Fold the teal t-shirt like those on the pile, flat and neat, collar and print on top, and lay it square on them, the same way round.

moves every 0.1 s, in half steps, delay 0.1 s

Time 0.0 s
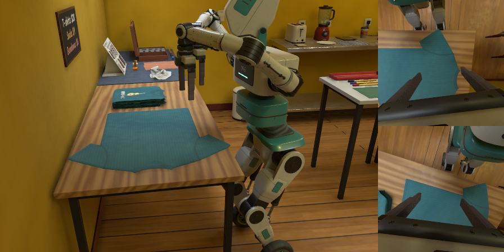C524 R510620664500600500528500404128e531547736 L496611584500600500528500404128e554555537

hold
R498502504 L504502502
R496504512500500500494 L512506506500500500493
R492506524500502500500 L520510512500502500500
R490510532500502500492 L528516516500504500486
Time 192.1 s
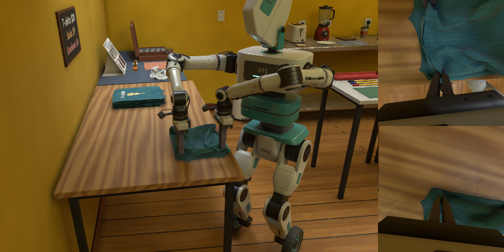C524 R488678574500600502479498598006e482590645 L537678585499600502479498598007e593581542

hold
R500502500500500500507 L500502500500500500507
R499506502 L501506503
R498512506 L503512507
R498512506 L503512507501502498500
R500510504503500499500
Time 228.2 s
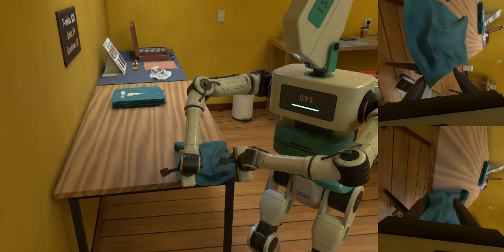C524 R491675528489562577491422562079e510590537 L542675535488562578491421561080e609616439

R501494494500500500494 L501494494500500500494
R501496494 L500496496
R500498496500500500497 L500498496500500500497
R499498497 L500498496
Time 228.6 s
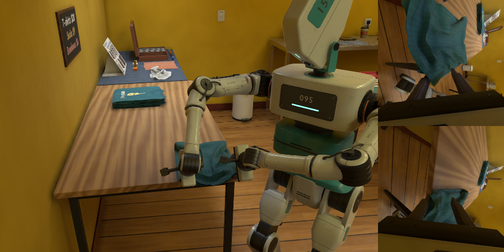C524 R492674527489562578491422561065e510590536 L543674534488562578491421561065e610615438

R501498498
hold
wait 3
R499502497500500500495 L501502498500500500495
R499504497500500500486 L502504496500500500486
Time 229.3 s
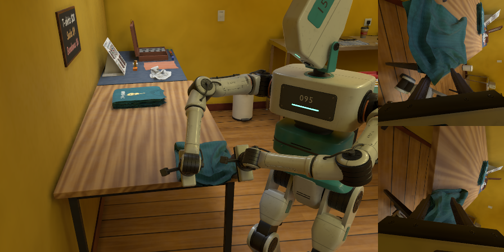C524 R492674526489562578491421561062e510590536 L543673533488562578491421561062e610615438

R500506496 L501506494
R501506494500500500477 L501508494500502500477
R501508494 L501508494
R501508494500500500491 L501506494500500500471
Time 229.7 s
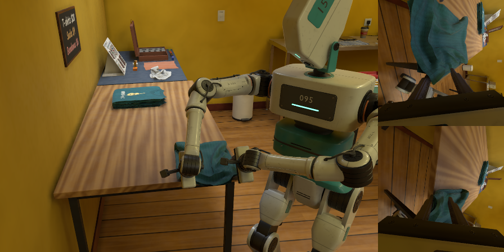C524 R492675525489562578491421561039e511591534 L543675532489562578491421561059e610616437

R501508494 L499508493
R501508494500500500490 L501508494500500500490
R501508494 L501508494
R499508493500500500492 L501508494500500500492
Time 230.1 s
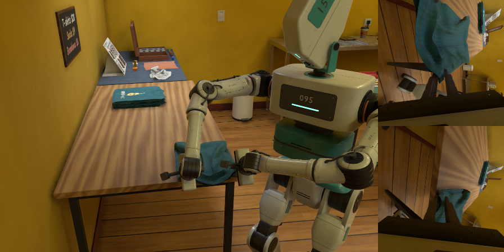C524 R492676524489562578491421561020e512593533 L543676531489562578491421561020e611617437

R500506496 L501506494
R500506496500498500497 L500506496500500500497
R500504496 L500504496
hold
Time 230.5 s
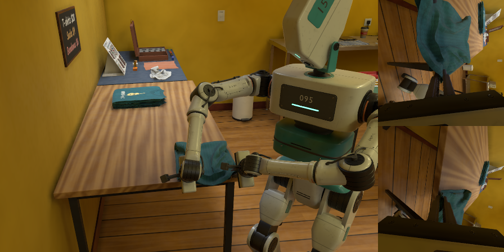C524 R492678523489562578491421561010e513595532 L543678530489561578491421561011e612618437

L501502498
R501502498500500500495 L500502500500500500495
R501502498500500500495 L500502500500500500495
hold
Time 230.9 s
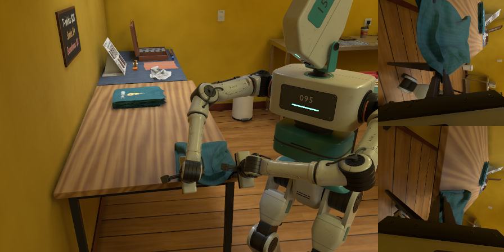C524 R492678523488561578491421561008e513595531 L543678530488561578492421560008e612618437

L499504497498500499500
hold
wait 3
R500498500 L501500498
R498486499e498486504 L501488498e497476501
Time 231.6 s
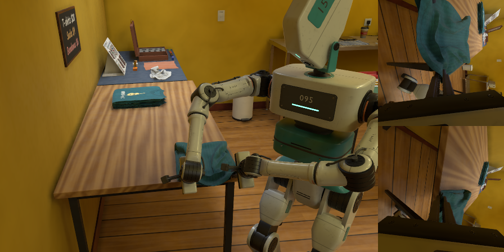C524 R492678523488561578491421561008e513595531 L543678529489561579492421560008e612619437

R498470499e499468502 L499470497e497460501
R500456500e499454502 L500456500e497450501
R502448501e499450502 L502448501e498448499
R500446500e499448502 L500444500e498448499
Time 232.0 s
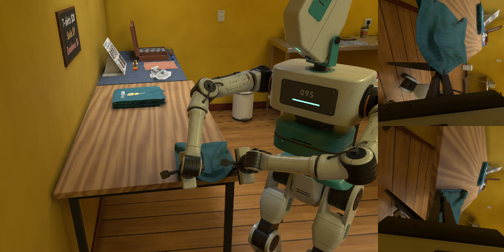C524 R492672522488562578491421561008e513589531 L543672529489561578491421561008e612612437

R500450500e500452500 L500450500e498452499
R500462500e500462500 L500462500e500460500
R500478500e502474496 L500478500e501474503
hold
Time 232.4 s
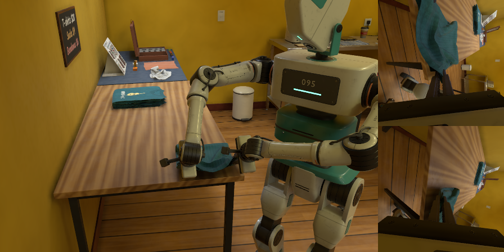C524 R492661522488562578491421561008e513579532 L543661529489562578491421561008e612601436

hold
hold
hold
hold
